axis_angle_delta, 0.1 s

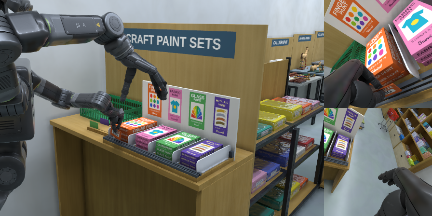R 383 -327 404, 0 0 -100, 100 0 0, 96, tips 15 -12 123, 21 106 124, 4 106 125, -13 107 122, -28 104 102. L 438 272 97, -2 24 -97, -79 -60 -13, 0, tips 15 -38 124, 17 -51 125, 6 -45 63, -10 -42 56, -22 -42 51. Base. Camera 109 -1186 613, 35 90 -26, 93 -36 2

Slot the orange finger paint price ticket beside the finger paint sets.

right position: 0.0 0.0 0.0; rotation: -0.99 0.14 -0.01 0.1
left position: 0.0 0.0 -0.2; rotation: 0.28 -0.07 -0.96 0.8; thumb: 0.2 -1.1 -0.3; index: 0.2 1.2 -0.5; middle: 0.0 0.0 0.0; ring: 0.0 0.0 0.0; little: 0.1 0.1 0.1
base: 0.0 0.0 0.0
